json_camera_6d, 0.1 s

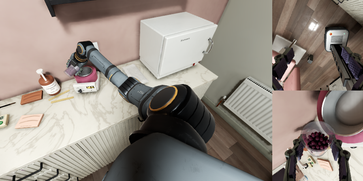R -393 -133 769, -63 34 70, 66 70 26, 55. L -465 374 91, 0 67 74, 46 -66 59, 106. Camera 1490, 0 -67 -75
{"right": {"position": [-0.393, -0.133, 0.769], "rotation": [0.400, -0.628, 0.668, 0.661, 0.702, 0.264], "gripper": 0.055}, "left": {"position": [-0.465, 0.374, 0.091], "rotation": [-0.888, -0.343, 0.306, 0.460, -0.661, 0.593], "gripper": 0.106}}

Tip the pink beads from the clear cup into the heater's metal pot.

{"right": {"position": [-0.392, -0.135, 0.771], "rotation": [0.408, -0.526, 0.746, 0.581, 0.780, 0.232], "gripper": 0.051}, "left": {"position": [-0.465, 0.374, 0.091], "rotation": [-0.888, -0.344, 0.305, 0.460, -0.661, 0.593], "gripper": 0.106}}
